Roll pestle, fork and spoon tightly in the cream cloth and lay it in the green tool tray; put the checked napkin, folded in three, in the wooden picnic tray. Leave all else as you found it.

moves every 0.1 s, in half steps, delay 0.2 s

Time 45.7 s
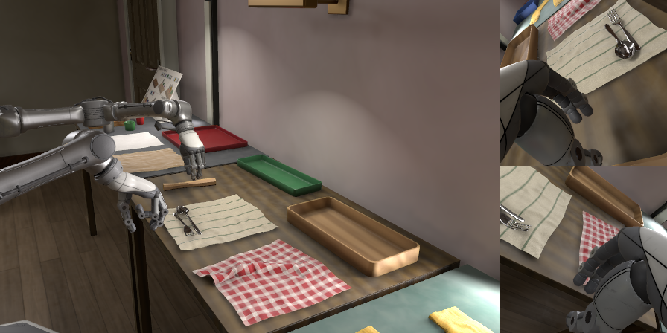C520 R440626488500600500594500535031t515527635i525575635m506574635r489544571e363587412 L452643625503600496453505588042t514478634i526420636m507420635r489457571e356601669

L496496532500524500500
L495498521500516500500
L495498511
hold
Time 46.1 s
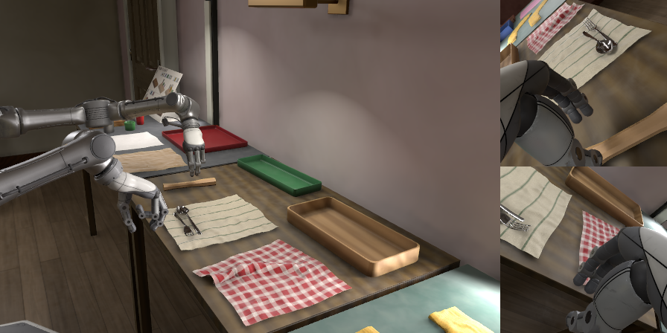C520 R440626488500600500594500535031t515527635i525575635m506574635r489544571e363587412 L452643630502600495467506594042t514478634i526420636m507420635r489457571e359600665

L497498502
hold
L497500502
L496510501
L494520499
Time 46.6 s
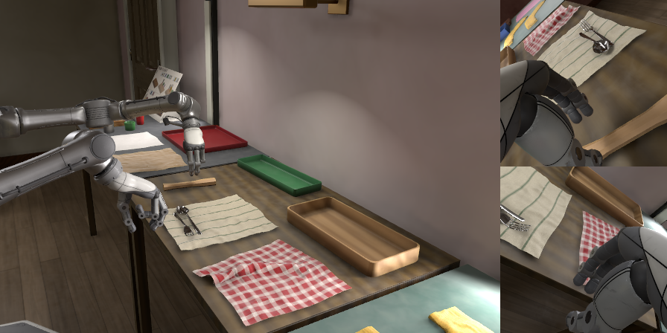C520 R440626488500600500594500535031t515527635i525575635m506574635r489544571e363587412 L451643631502600495467505594042t514478634i526420636m507420635r489457571e359600665

L492534498
L492544498503500501500
L493542500
L494532499
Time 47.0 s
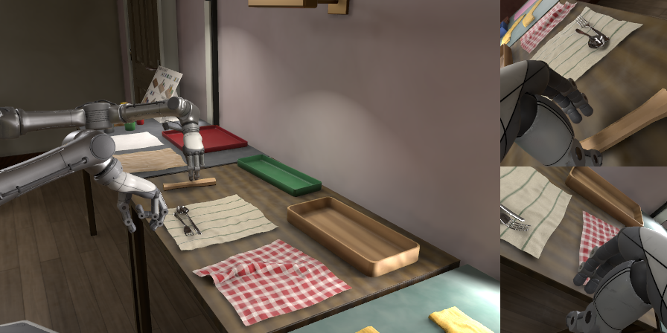C520 R440626488500600500594500535031t515527635i525575635m506574635r489544571e363587412 L451650631501600496467504594042t514478634i526420636m507420635r489457571e358604665

L496522501
L496512501
L497504499
hold
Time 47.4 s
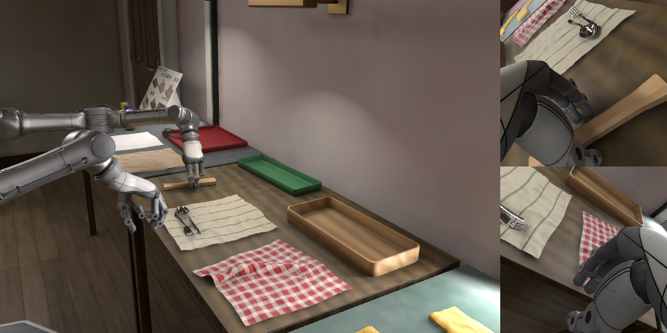C520 R440626488500600500594500535031t515527635i525575635m506574635r489544571e363587412 L450656631501600497467504594042t514478634i526420636m507420635r489457571e358607665

hold
Lt501496500i500503500m500502500
Lt501493500i500506500m500505500
Li500506500
Lt501494500i500506500m500505500
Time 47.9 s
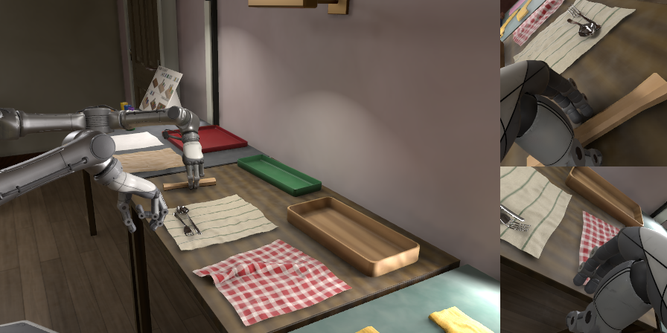C520 R440626488500600500594500535031t515527635i525575635m506574635r489544571e363587412 L450656630501600497467504594037t514475634i526423636m507422635r489457571e358608665

Lt501495500i500506500m500505500
Lt501495500i500506500m500505500
Lt501496500i500507500m500505500
Lt501495500i500507500m500505500
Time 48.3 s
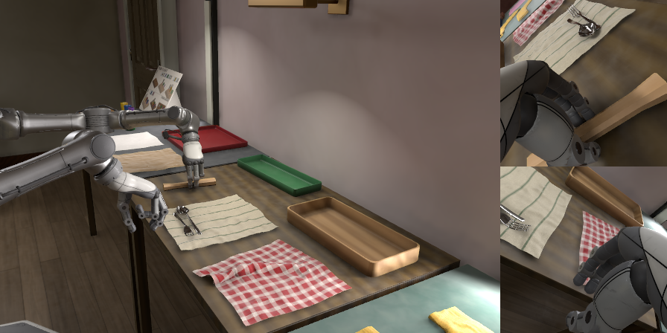C520 R440626488500600500594500535031t515527635i525575635m506574635r489544571e363587412 L450656630501600497467504594022t515468635i526431636m507429635r489457571e358608665

Lt500500499i500502500m500505500
Li499500499m500506500
L497500502t501494498i499505498m499502499
Lt501488497i499507498m499502498r500500498
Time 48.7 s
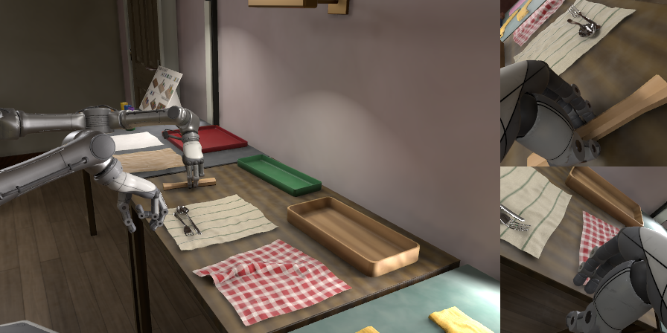C520 R440626488500600500594500535031t515527635i525575635m506574635r489544571e363587412 L450656630501600497467504594020t515469634i526433636m507433636r489457571e358608665

L496496501t502484496i499508498m499503497r500500497
L497488499t502485497m500504498r500500497e504490495
L497476499t501486497i499508498r500500497e507480495
L498456501t501487497r500500497
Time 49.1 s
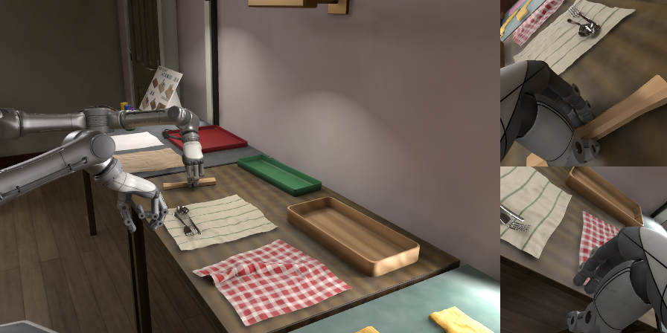C520 R441626488500600500594500535031t515527635i525575635m506574635r489544571e363587412 L450655631501600497467504594018t516467634i526434636m507433635r489457568e358607666

L497440502t501487496r500500497
L497438502t501487496r500499497
L497448499t501487496i498509497r500499497
L497470499t501487497r500499497
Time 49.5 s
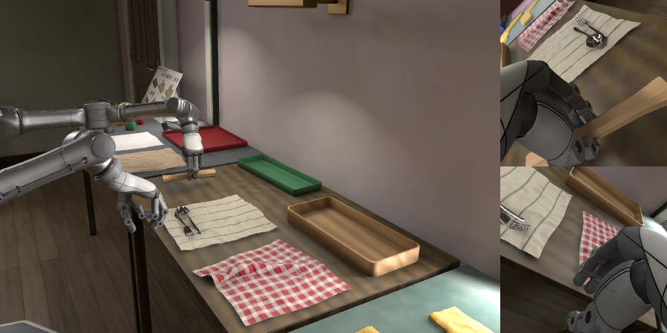C520 R440626488500600500594500535031t515527635i525575635m506574635r489544571e363587412 L450643631501600497467504594017t516467634i526434636m507432635r489456564e358601666

hold
Lt501487496r500499498
L496498501t501487496
hold
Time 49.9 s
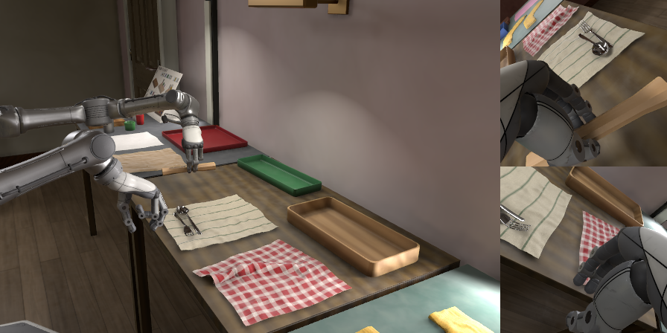C520 R440626488500600500594500535031t515527635i525575635m506574635r489544571e363587412 L450641631501600497467504594018t516467634i526434636m507433635r489455561e358599666

Lt501487496r500499499
Lt501487497 B500494502
B499484504
B499473507
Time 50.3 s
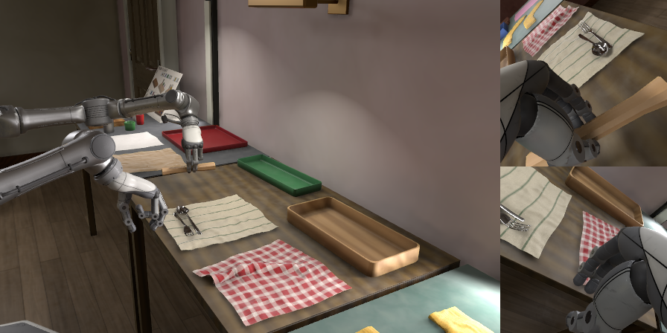C520 R441626488500600500594500535031t515527635i525575635m506574635r489544571e363587411 L450641631501600496467504594018t516467634i526434636m507433635r489454560e358599665

B499463510
B499453513
B498446515
B498441516
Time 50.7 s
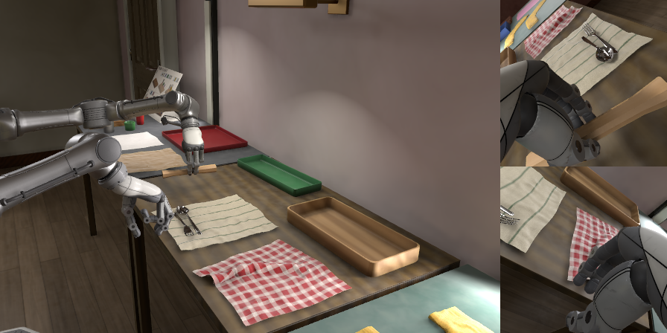C520 R449626476500600500592500538031t515527635i525575635m506574635r489544571e372587400 L453641619501600496464504593018t516467635i526434636m507433635r489454560e360599653

B499437517
B499435518
B498436518
B498439517
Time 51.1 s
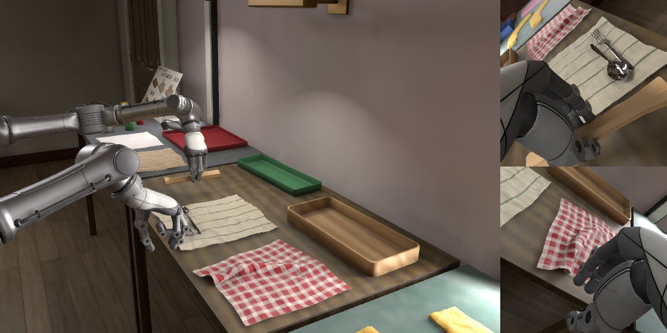C520 R459626461500600500591500542031t515527635i525575635m506574635r489544571e388587379 L458641604502600497460504591018t516467635i526434636m507433635r489454560e363599632

B499443515
B499450514
B499459511
B499469509
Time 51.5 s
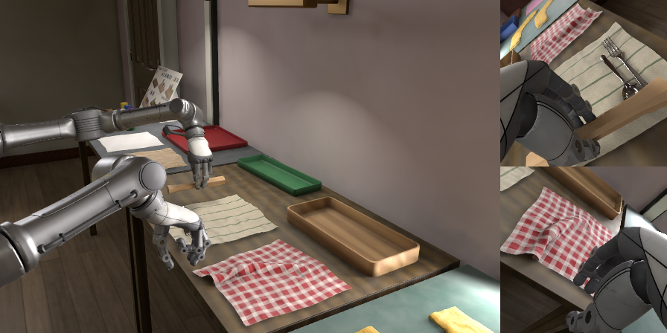C520 R472626447500600500588500547031t515527635i525575635m506574635r489544571e404587362 L463641589502600497455503589018t516467635i526434636m507433635r489454560e367599613

B499479506
B499490503
hold
hold
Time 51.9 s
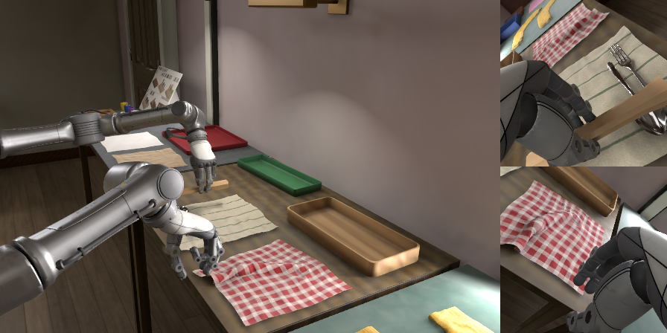C520 R477626441500600500588500548031t515527635i525575635m506574635r489544571e411587355 L465641583502600497454503589018t516467635i526434636m507433635r489454560e369599605

hold
hold
hold
hold
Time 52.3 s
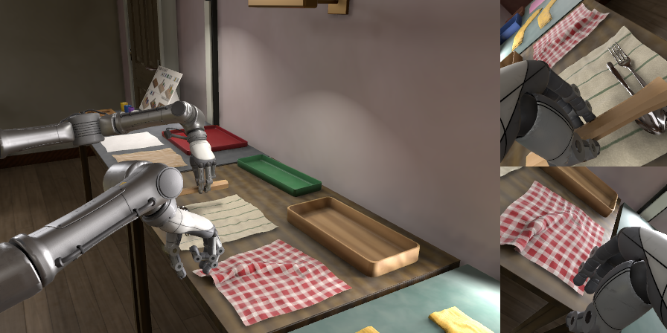C520 R476626441500600500588500548031t515527635i525575635m506574635r489544571e411587355 L465641584502600497454504589018t516467635i526434636m507433635r489454560e369599605

hold
R495498506 L496498498500494500500
R495500511 L497498492500488500500
R494504519 L500500486500480500500
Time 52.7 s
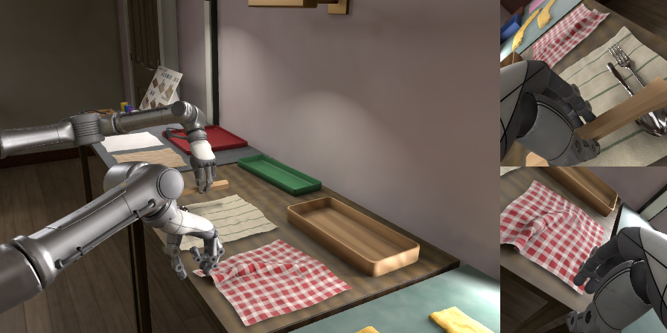C520 R476626442500600500588500548031t515527635i525575635m506574635r489544571e411587355 L465641583502600497451503587018t516467635i526434636m507433635r489454560e368599605

R491504526498500501500 L502500482500472500500
R488506532 L501500480499466498500
R489506534498500501500 L500500478499464498500
R489506534 L501500477499464498500
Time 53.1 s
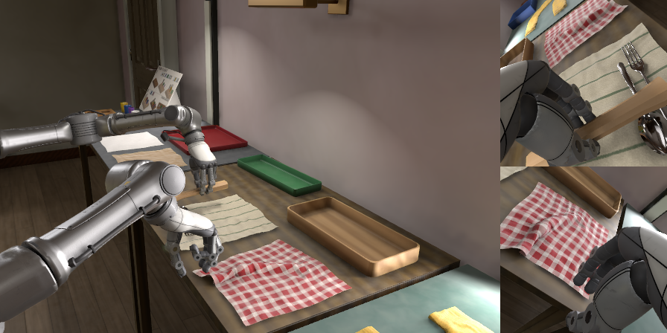C520 R475627447499600499588501548031t515527635i525575635m506574635r489544571e416591358 L466641580502600497436503577018t516467635i526434636m507433635r489454560e364600609

R489504534499500503500 L501500477499466498500
R489506534 L501500477500464500500e488490508
R489506534 L501500477500464500500
R489506534 L500498476501464497500
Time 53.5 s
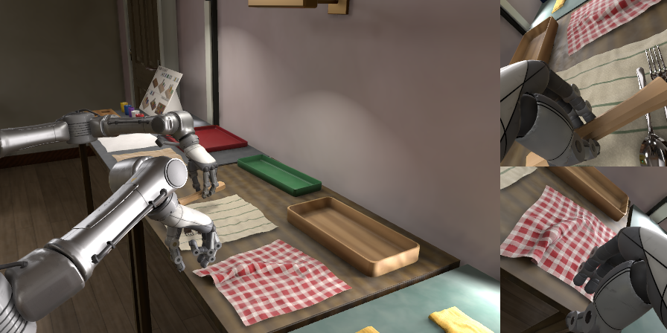C520 R473629455497600499588503548031t515527635i525575635m506574635r489544571e422596363 L467642574503600498416503554018t516467635i526434636m507433635r489454560e361599612

R489506534498500501500 L500500476501464497500
R489506534 L503500476499464498500t501487496i498510497m500503499
R491506536 L503502476500464500500
R491506536500500500500 L500500476500464500500
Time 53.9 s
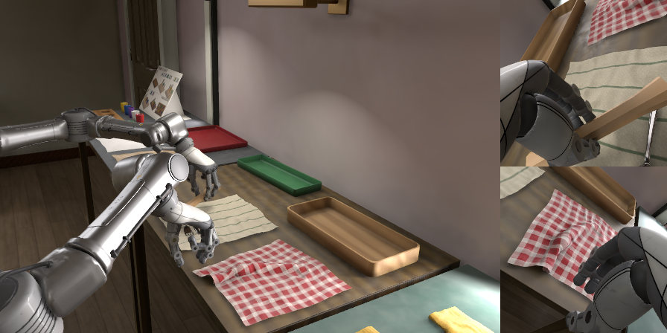C520 R472631462496600498588504548031t515527635i525575635m506574635r489544571e428600369 L468642570504600499406504533018t516467635i526434636m507433635r489454560e360598613

R489506534499500503500 L500498476499464498500t501487497e518502488
R489506534 L501500477499464498500
R489506534498500501500 L503500476499464498500
R489504534 L503498476499466498500
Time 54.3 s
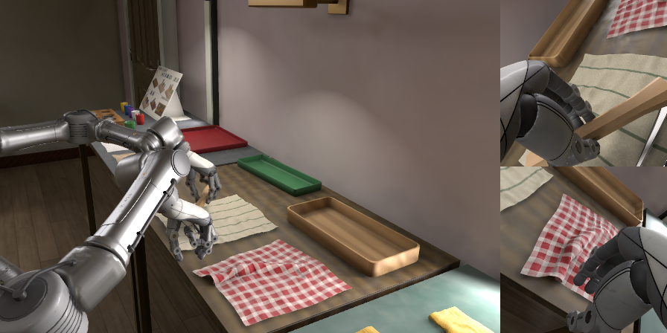C520 R470633469495600497588506548031t515527635i525575635m506574635r489544571e434604376 L468643565504600500400504507018t516468635i526435636m507433635r489454560e363599610

R489506534498500501500 L501500477500466500500
R489506534 L503500476500464500500
R491506536499500503500 L503500476500464500500
R491506536 L501500477500464500500
